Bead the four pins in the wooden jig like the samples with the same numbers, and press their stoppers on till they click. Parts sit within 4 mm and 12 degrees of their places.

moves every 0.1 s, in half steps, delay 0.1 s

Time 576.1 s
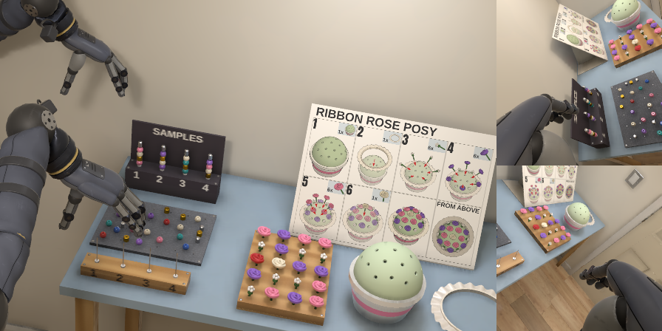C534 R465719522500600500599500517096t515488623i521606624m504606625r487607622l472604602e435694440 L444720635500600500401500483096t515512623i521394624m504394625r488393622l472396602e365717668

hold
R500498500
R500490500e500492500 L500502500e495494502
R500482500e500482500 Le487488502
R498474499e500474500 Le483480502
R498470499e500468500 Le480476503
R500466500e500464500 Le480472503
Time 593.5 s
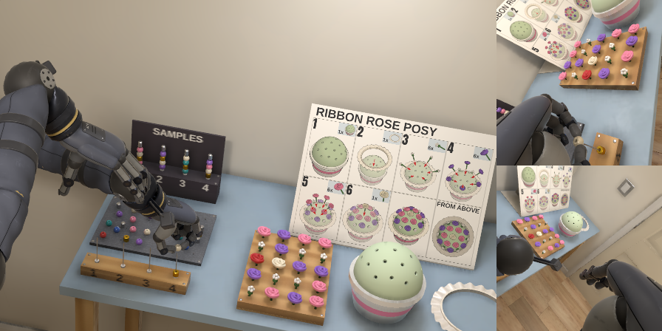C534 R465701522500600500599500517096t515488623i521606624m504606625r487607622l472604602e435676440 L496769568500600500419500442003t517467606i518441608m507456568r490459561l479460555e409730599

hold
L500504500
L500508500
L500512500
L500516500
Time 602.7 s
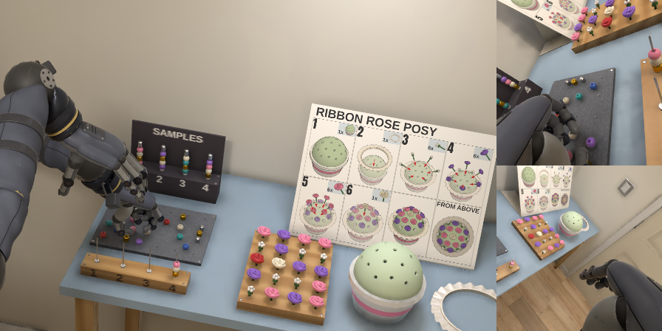C534 R465701522500600500599500517096t515488623i521606624m504606625r487607622l472604602e435676440 L474784597500600500410500457009t517470607i518436608m506457574r490460566l479461559e384741631

hold
L500502500
L504518497
L507534495
L506534497t500497499i500502499m500500499r500500498l500500499
L503522499t500497500i500503500m500499501r499500500l500500501
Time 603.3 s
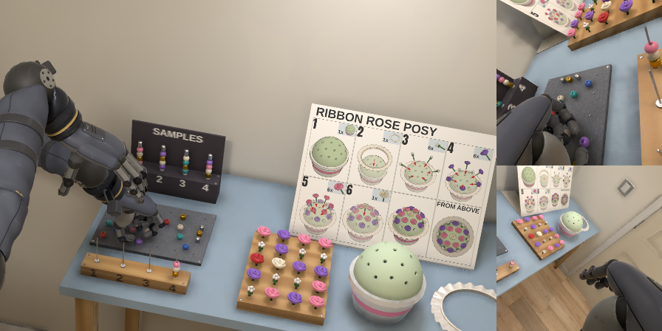C534 R465701522500600500599500517096t515488623i521606624m504606625r487607622l472604602e435676440 L475789596500600500410500457008t517470607i518436608m506457574r490460566l479461559e384742629

L500512500t500495500i500505500
Lr500500501l500500501
L500502500t500501500i500505500
Lt500501499i500500499l500500499
Li500501499m500500497r500500497l500500498
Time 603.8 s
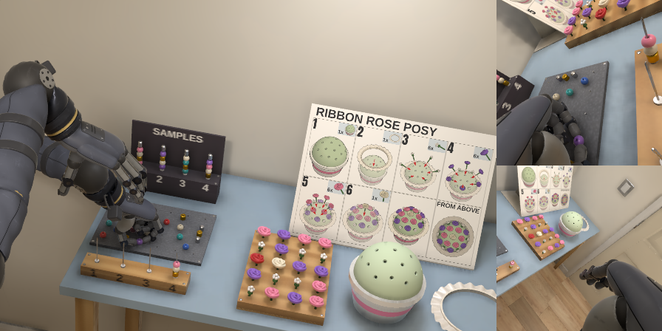C534 R465701522500600500599500517096t515488623i521606624m504606625r487607622l472604602e435676440 L475791596500600500410501457004t517468606i518441608m507456574r490460566l479461560e384743629

Lt500497499i500501500l501500497
L497498501t500498499i500502500m500500497r500500497
L498482499m500500497r500500497l501499498
L504462497i500502499m500500497r500499498l500499498
L516442484t500498500
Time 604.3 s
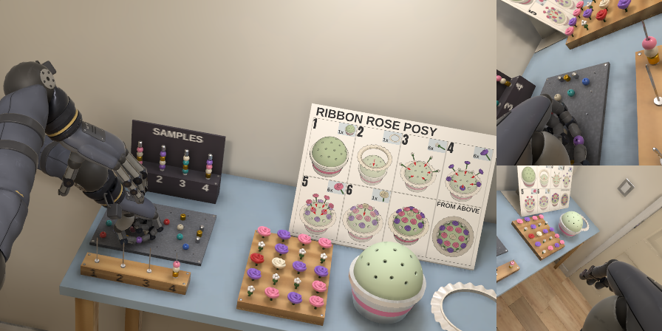C534 R465701522500600500599500517096t515488623i521606624m504606625r487607622l472604602e435676440 L475787596500600500410500457003t517466605i518441607m507456570r490460562l479460556e384742629

L525432466i500503499r500499499
L537432449e556476469
L544436440
L551448432499502502500
L552462428
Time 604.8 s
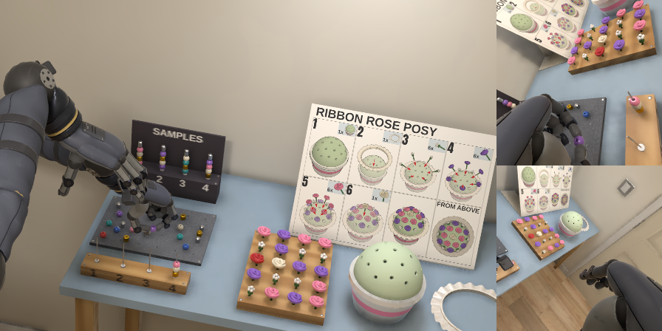C534 R465701522500600500599500517096t515488623i521606624m504606625r487607622l472604602e435676440 L487770581500600500410500457003t517467606i518442608m507456569r490459561l479460555e398736619

L551480432500500500500
L545494438
L535502453
L523506469
L510506485
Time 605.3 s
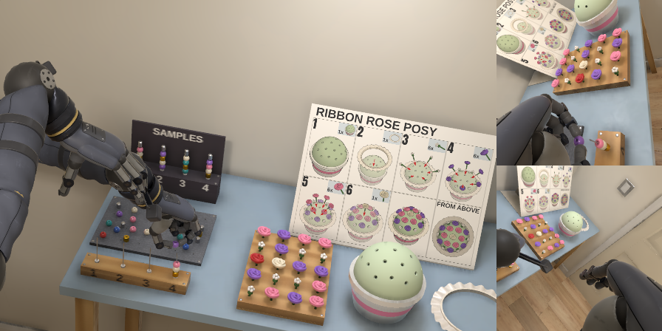C534 R465701522500600500599500517096t515488623i521606624m504606625r487607622l472604602e435676440 L496769568499600500410500457003t517467606i518442608m507456569r490459561l479460555e408731604

L502504496
L500502500
hold
hold
hold
L499504502
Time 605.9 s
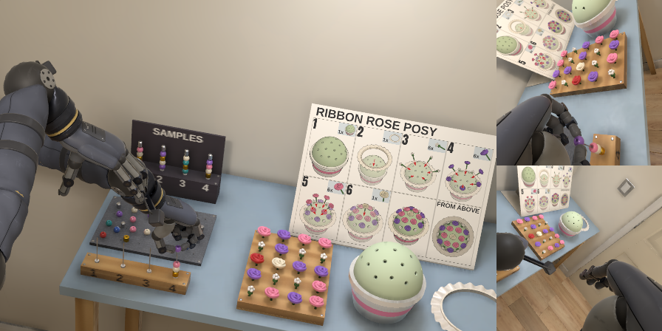C534 R465701522500600500599500517096t515488623i521606624m504606625r487607622l472604602e435676440 L497769568500600500410500457003t517467606i518442608m507456569r490459561l479460555e408731604

L499508502
L500514500
L500516500
L500522500
L500526500i500502499
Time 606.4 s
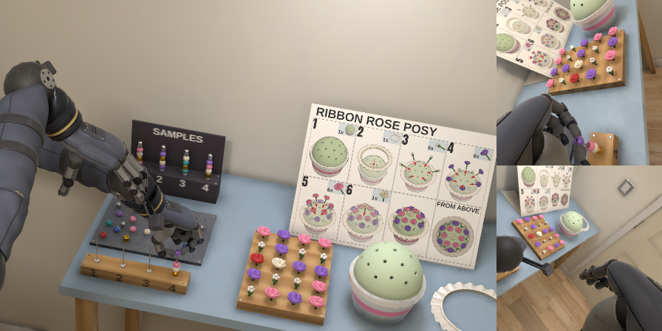C534 R465701522500600500599500517096t515488623i521606624m504606625r487607622l472604602e435676440 L497773568500600500410500457003t517467606i518442608m507456569r490459561l479460555e407732603

L500522500t500499500i500501500
L500512500t500501500i500499500
Lt500503501i500498500
Li500498500
L498500499t500502500
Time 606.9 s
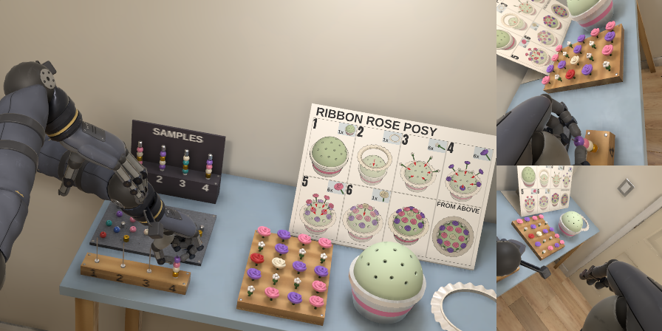C534 R465701522500600500599500517096t515488623i521606624m504606625r487607622l472604602e435676440 L497777568500600500410500457006t517469607i518440608m507456569r490459561l479460555e407733603

Lt500500499i499498500m500500502r500500502l500500501
L499496502t500501499i499497500m500500504l500500502
L499480502500498500500m500500504
L498462504i500498500r500500502l500500502e508486511
L484454516500496500500m500500502
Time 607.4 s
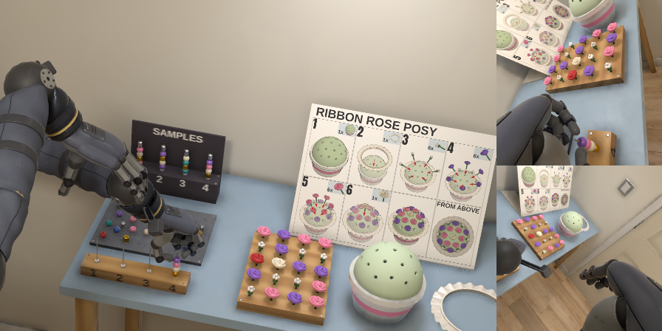C534 R465701522500600500599500517096t515488623i521606624m504606625r487607622l472604602e435676440 L496773568500600500410500456009t517470606i518436608m507456573r490459563l479460557e407732604

L467458536500494500500r500500502
L447478556500494500500l500500501
L436498568500494500500
L431518572499494502500r500501501
L433528573499494502500l500501501
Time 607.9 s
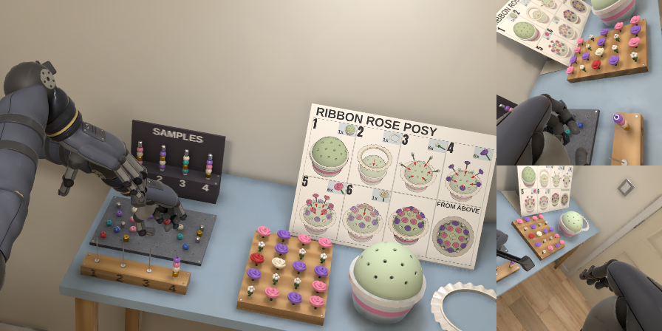C534 R465701522500600500599500517096t515488623i521606624m504606625r487607622l472604602e435676440 L483768583501600500413500451009t517470606i518436608m507456574r490459565l478460559e397737619

L435534569502494501500e437518566
L436538568502494501500l501501501
L436540568499494502500
L437538566499494502500
L443534560500494500500
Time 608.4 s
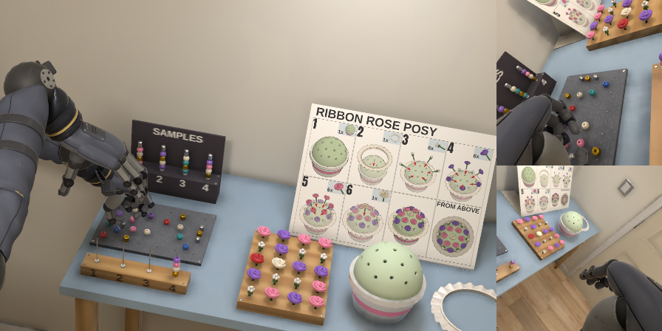C534 R465701522500600500599500517096t515488623i521606624m504606625r487607622l472604602e435676440 L465778601500600500415500447009t517470606i518436608m507456574r491460566l479461560e379741635

L449530552500494500500
L462524541
L474516527502496501500
L487508516
L494504506
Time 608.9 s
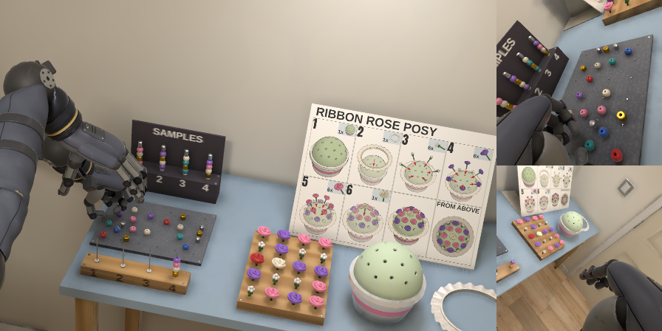C534 R465701522500600500599500517096t515488623i521606624m504606625r487607622l472604602e435676440 L456784610500600500418500443009t517470606i518436608m507456574r491460566l479461560e368742641

hold
hold
hold
L503520499e503500499
L505536496t500499500
L504534497t500498499i500503499m500500499r500500499l500500499
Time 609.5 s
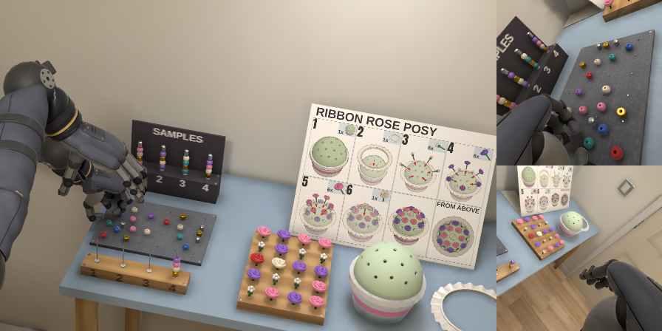C534 R465701522500600500599500517096t515488623i521606624m504606625r487607622l472604602e435676440 L457788610500600500418500443009t517470606i518436608m507456574r491460566l479461560e368742641

L501522498t500497500i500504500m500500501r499500500
L500512500t500496500i500505500
L500508500i500505501
Lt500497500i500504500l500500501
Lt500501499i500501499m500500499l500499500
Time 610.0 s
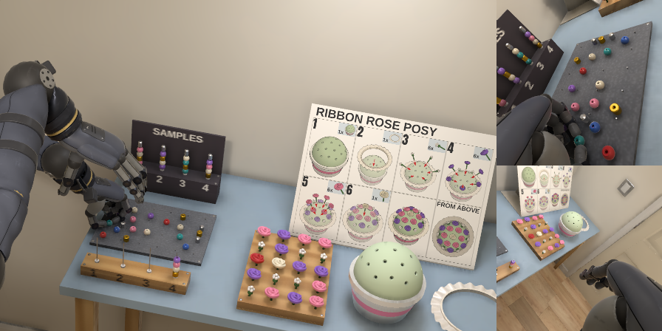C534 R464701522500600500599500517096t515488623i521606624m504606625r487607622l472604602e435676440 L457791610501600500418501443003t517467607i518441608m507456575r490460566l479461559e368743640

Lt501500499m500500497r500499498l500499498
Lt501498499i500502499r500500497
L498500499m500500497l501500497
L498484499m500500497r500500497
L502464496m500500497l500500498
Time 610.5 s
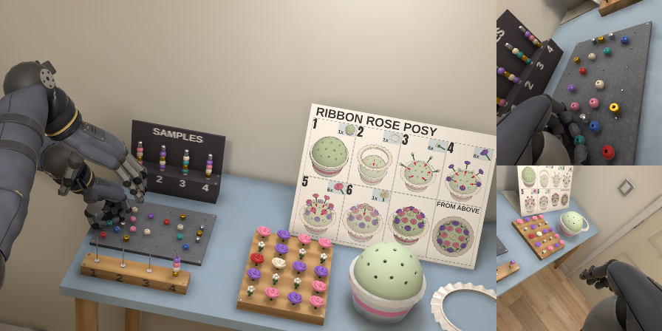C534 R465701522500600500599500517096t515488623i521606624m504606625r487607622l472604602e435676440 L457789610500600500418500443003t518467606i518441608m507456570r490460562l479460556e368743640

L514448478r500499498
L528442456
L540446440
L545454429e570496451
L548456424
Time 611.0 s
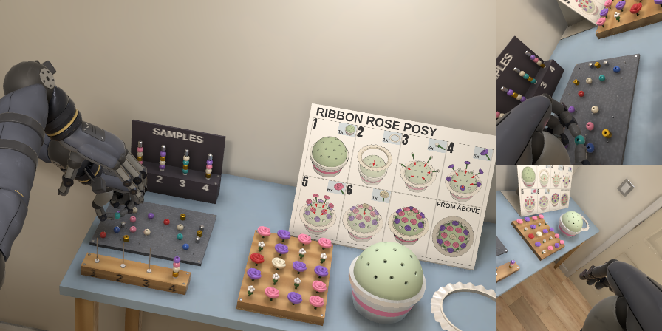C534 R465701522500600500599500517096t515488623i521606624m504606625r487607622l472604602e435676440 L466775596500600500418500443003t518467606i518441608m507456569r490459561l478460555e380742633

L550456425
L551464423
L549474422
L546486427
L541494436
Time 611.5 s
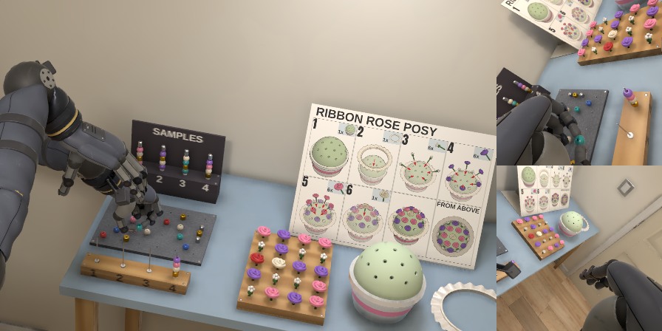C534 R465701522500600500599500517096t515488623i521606624m504606625r487607622l472604602e435676440 L478768578500600501418500443003t518467606i518441608m507456569r490459561l478460555e397739615

L530502453e531486460
L519506469
L510506485
L503504495
L500502500
